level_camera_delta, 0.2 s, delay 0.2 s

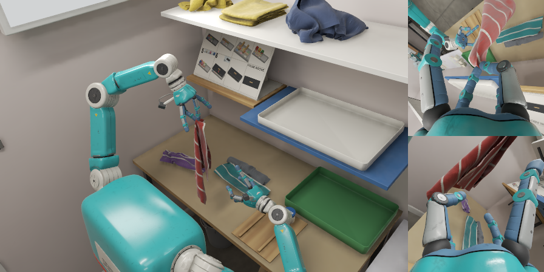R 41 911 921, -68 -7 73, 73 0 68, 51, tips 0 -32 123, 93 0 112, 0 32 123, -93 0 111. L -75 656 1008, 44 87 -22, -72 49 48, 0, tips 0 17 122, 75 0 122, 0 5 122, -75 0 122. Base. Camera 1153, -5 59 80, 100 8 0

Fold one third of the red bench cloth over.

R496499507501499501500i503500497m500500500r497500497 L500500500t500486492i500500500m500520485r499500500 B500500500
